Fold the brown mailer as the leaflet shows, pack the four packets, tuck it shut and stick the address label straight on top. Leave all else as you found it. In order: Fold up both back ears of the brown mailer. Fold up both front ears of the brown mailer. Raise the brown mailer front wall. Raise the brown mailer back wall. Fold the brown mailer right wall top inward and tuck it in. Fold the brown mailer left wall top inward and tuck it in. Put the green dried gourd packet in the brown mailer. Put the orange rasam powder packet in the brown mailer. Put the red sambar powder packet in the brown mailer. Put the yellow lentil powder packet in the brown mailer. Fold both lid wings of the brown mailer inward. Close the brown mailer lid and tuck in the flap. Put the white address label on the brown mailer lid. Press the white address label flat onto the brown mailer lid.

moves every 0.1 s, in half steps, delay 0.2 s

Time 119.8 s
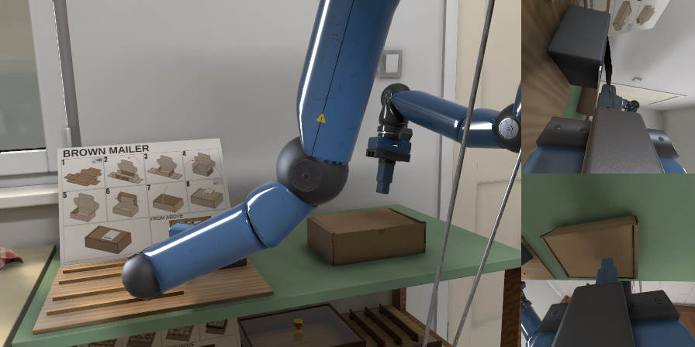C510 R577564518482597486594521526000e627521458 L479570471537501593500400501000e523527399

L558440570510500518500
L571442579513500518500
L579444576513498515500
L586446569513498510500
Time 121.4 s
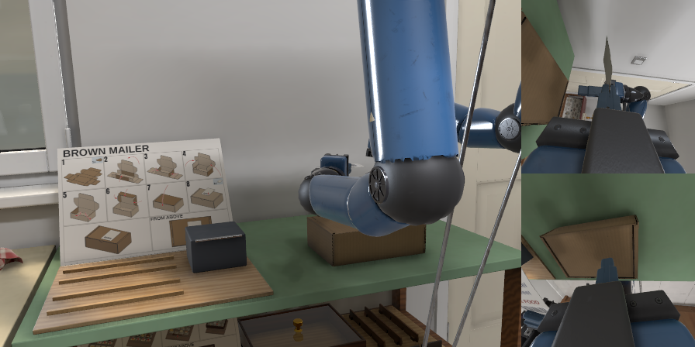C510 R577564518482597486594521526000e627521458 L557548500537499593500400499000e546527369

L520566491490502499500
L507538498
hold
hold
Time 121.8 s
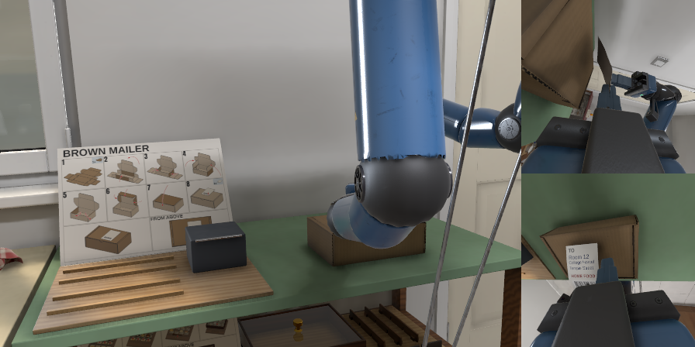C510 R577564518482597486594521526000e627521458 L564565497538509592497401510000e543527370

hold
hold
L499502501
L499506504
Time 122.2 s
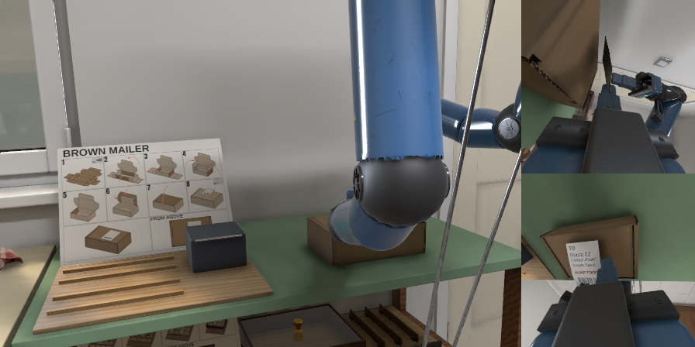C510 R577564518482597486594521526000e627521458 L565565497538509592498401510000e543527370

L499512504
L499518501
L500522497
L501522496
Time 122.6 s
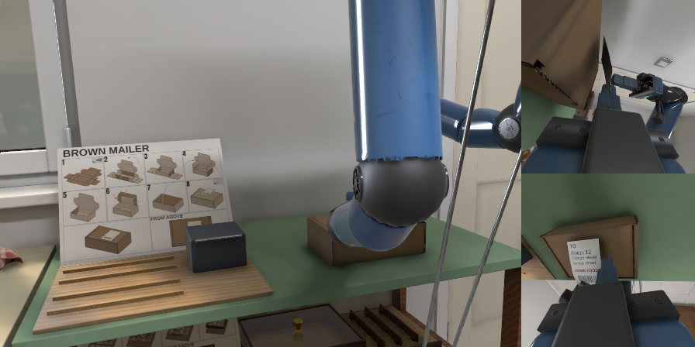C510 R577564518482597486594521526000e627521458 L565566498538509592498401510000e543527371

L501522496
R496500499 L501520496
R476508493 L503512497
R453516485 L503506497
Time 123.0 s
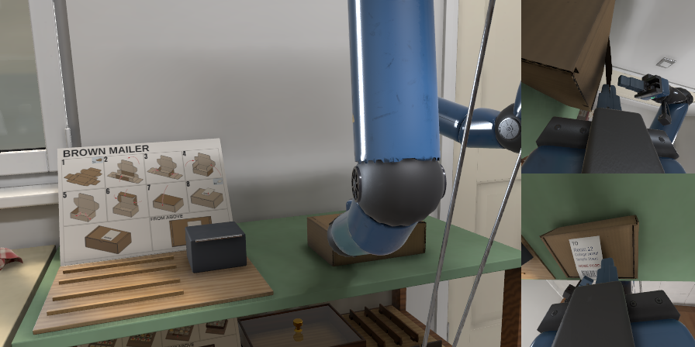C510 R577564518482597486594521526000e626521458 L565572497538509592498401510000e543528373

R436522480
R433530480 L499502499
R449540484
R470546491
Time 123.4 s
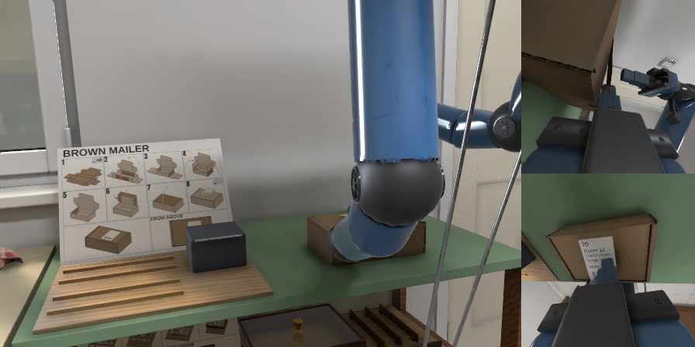C510 R568567515482597486594521527000e623520458 L565573496538509592498401510000e543528373

R487536496
R496522499
R500510500
hold
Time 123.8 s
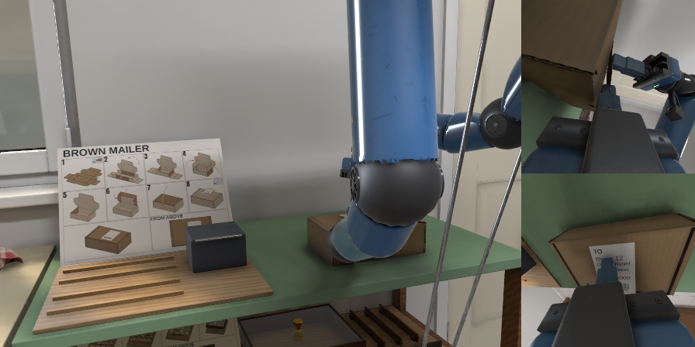C510 R560576513482597486594521526000e619519458 L565573496538509592498401511000e543528374

hold
L501492499501500499514
L500488497
L497490489
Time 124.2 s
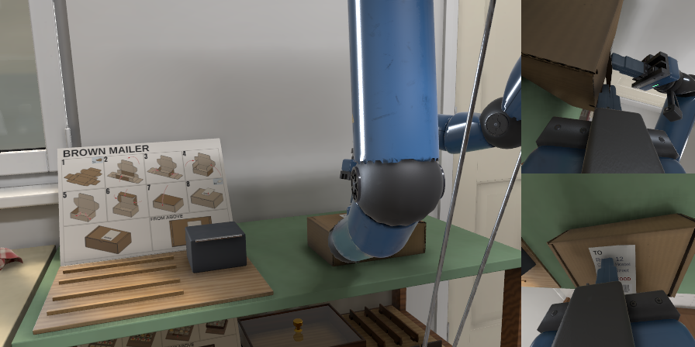C510 R560576513482597486594521526000e619519458 L565574496538509592497401511000e543528374

L493494476
L487496465
L481494459500500500509
L472492459
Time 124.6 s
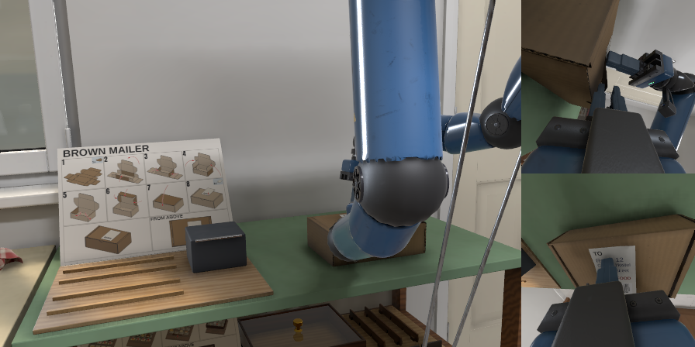C510 R560577513482597486594521526000e619519458 L564572494538509592497401510014e544527371

L467490465500500500507
L466492475
L470494485
R501496496 L483498492
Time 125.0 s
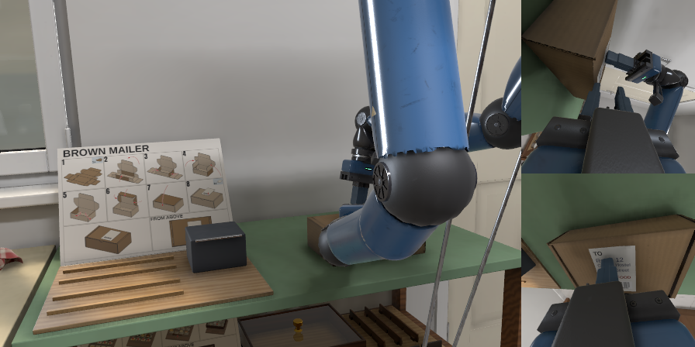C510 R560577513482597486594521527000e619519458 L557570485538509592497401511030e550524363

R503486491
R508486477
R512492462
R513502457
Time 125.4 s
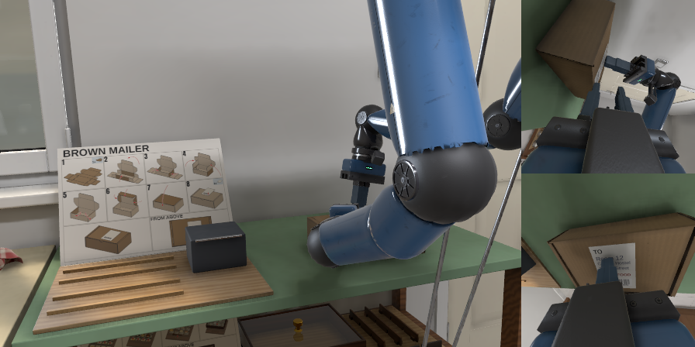C510 R560575512482597486594521526000e621520456 L554570483538509592497401511030e552524363

R511508466
R505512483
R501514496
R500512500
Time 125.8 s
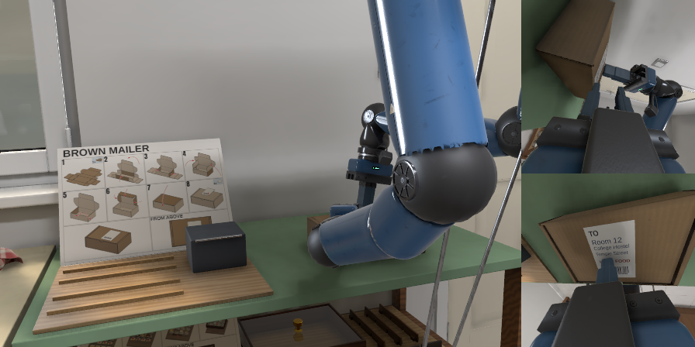C510 R562576504482597486594521526000e624523451 L554570483538509592497401511030e552524363

hold
R501496499
R503486494
R505484477
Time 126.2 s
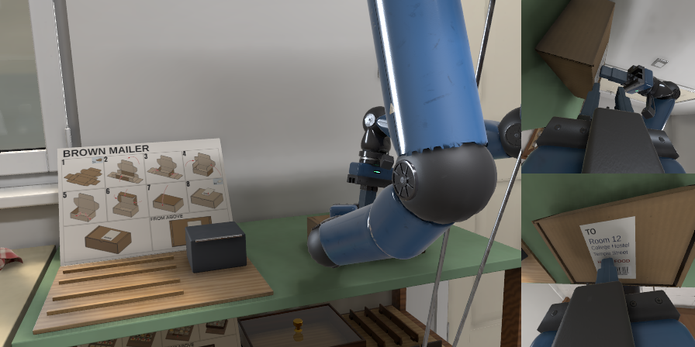C510 R562577504482597486594521526000e624523450 L554570483538509592497401511030e552524363

R511490460
R512500459
R511510469
R505514483
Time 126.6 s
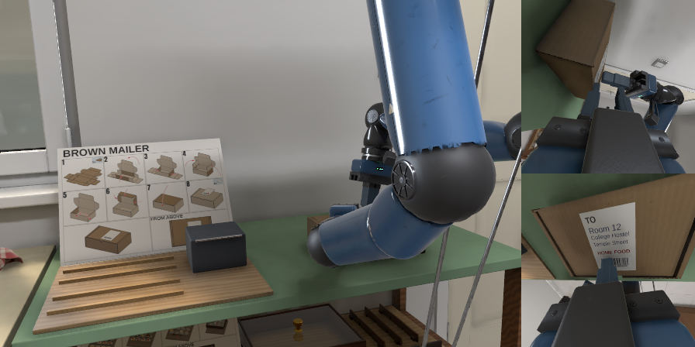C510 R564575499482597486594521526000e626525447 L554570483538509592497401511030e552524363

R501514496
R500512500
R500510500
hold
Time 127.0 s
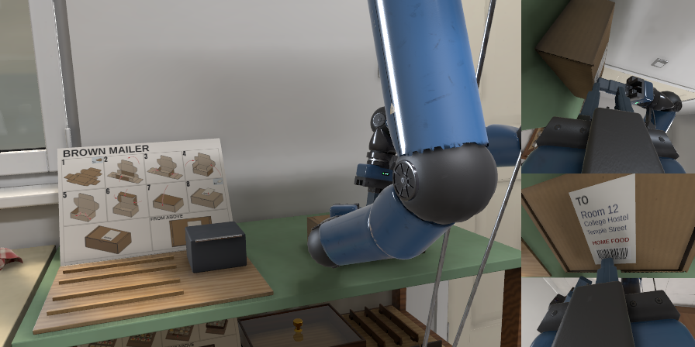C510 R565577494482597486594521527000e629526443 L554570483538509592497401511030e552524363

hold
hold
hold
hold
L499498501
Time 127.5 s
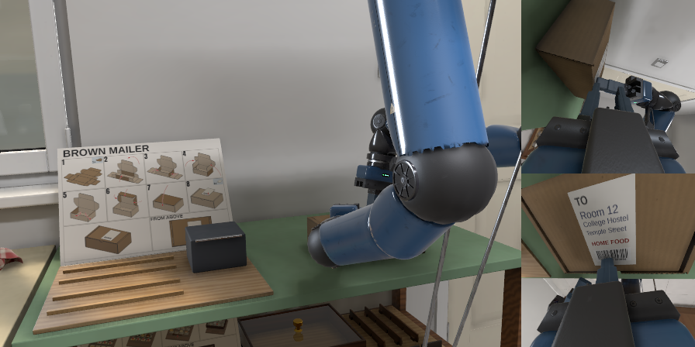C510 R565577494482597486594521527000e629526443 L554570483538509592497401511030e552524363

L497498503
hold
hold
hold
R509476511506502503514 L494486497500500500506
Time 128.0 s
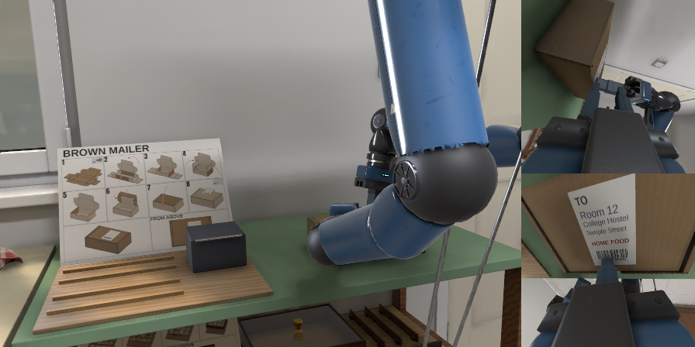C510 R565577494482597486594521527000e629526443 L554569483538509592497401511030e552524363

R522446526514504505520 L489470492500500500514
R550436546523506514500 L486464489
R579440559530510521540 L487464487500500500520
R597448566534512525500 L487464487
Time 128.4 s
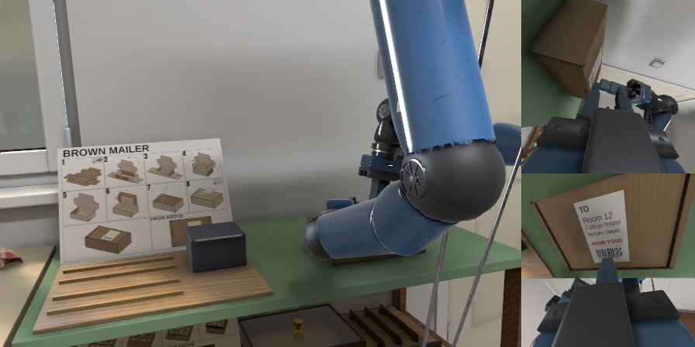C510 R570568500477597497594523526000e633527441 L552564482538509592497401511043e555523361

R599454565534512525540 L488470489
R582462554529510519527 L493482496
R557472541521506512500 L497494500
R530486524513504507500
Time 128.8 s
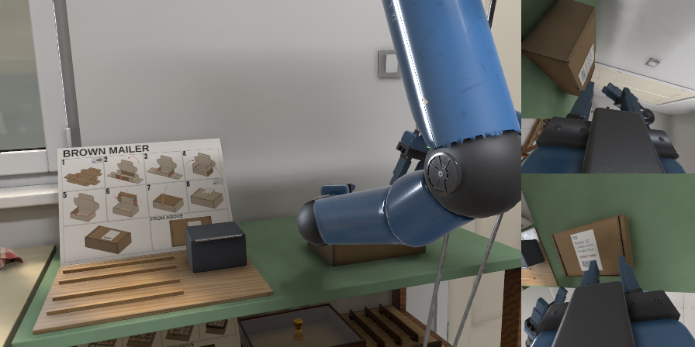C510 R589559512463591520591532525045e642529432 L550558480538509592497401511050e559522360

hold
R501498501
hold
hold
